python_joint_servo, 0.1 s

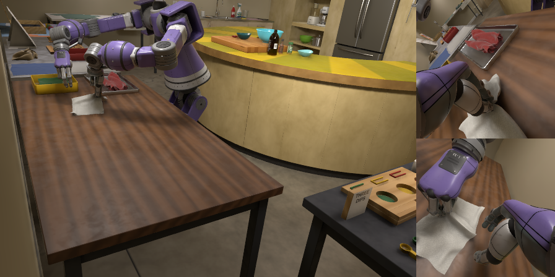R joints 96 17 -80 74 92 -58 -20, 532 78 974, -10 3 -99, 29 96 0, 51, tips 15 14 124, 23 80 125, 6 80 125, -10 40 66. L joints 85 56 -75 103 107 -66 -73, 427 148 935, 10 -3 -99, 31 95 0, 0, tips 15 -34 125, 23 -48 125, 8 -49 126, -10 -43 56. Torso joints 470. Base. Camera 786 1631 1409, -50 -76 -41, -85 52 8
right.servo_j([1.680, 0.292, -1.390, 1.294, 1.610, -1.012, -0.349])
right.gripper.move(0.051)
right.move_thumb(0.015, 0.014, 0.124)
right.move_index(0.023, 0.080, 0.125)
right.move_middle(0.006, 0.080, 0.125)
right.move_ring(-0.010, 0.040, 0.066)
left.servo_j([1.479, 0.972, -1.309, 1.792, 1.867, -1.156, -1.274])
left.gripper.move(0.000)
left.move_thumb(0.015, -0.034, 0.125)
left.move_index(0.023, -0.048, 0.125)
left.move_middle(0.008, -0.049, 0.126)
left.move_ring(-0.010, -0.043, 0.056)
torso.move(0.470)
base.move(0.000, 0.000, 0.000)

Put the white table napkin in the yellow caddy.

right.servo_j([1.695, 0.278, -1.424, 1.305, 1.611, -0.984, -0.319])
right.gripper.move(0.045)
right.move_thumb(0.016, 0.020, 0.124)
right.move_index(0.023, 0.077, 0.125)
right.move_middle(0.006, 0.078, 0.125)
left.servo_j([1.482, 0.974, -1.308, 1.795, 1.868, -1.157, -1.272])
left.move_thumb(0.017, -0.050, 0.120)
left.move_index(0.022, -0.045, 0.124)
left.move_middle(0.006, -0.041, 0.122)
left.move_ring(-0.010, -0.042, 0.056)
torso.move(0.469)
